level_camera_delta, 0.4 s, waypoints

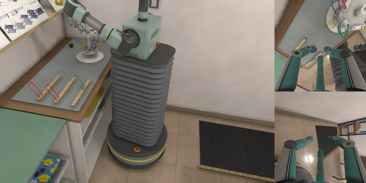R 320 1312 1778, 78 57 24, 55 -47 -69, 45, tips 0 -31 147, 27 15 146, -27 16 147. L -429 644 1641, -7 100 0, 46 3 89, 24, tips 0 20 147, 17 -10 146, -18 -10 147. Base. Camera 1781, 3 60 80, 100 -5 0

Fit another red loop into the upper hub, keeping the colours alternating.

R500500500500500500499t500500500i500500500m499500500 L463558344489541507499t500500500i500500500m500500500 B500500500
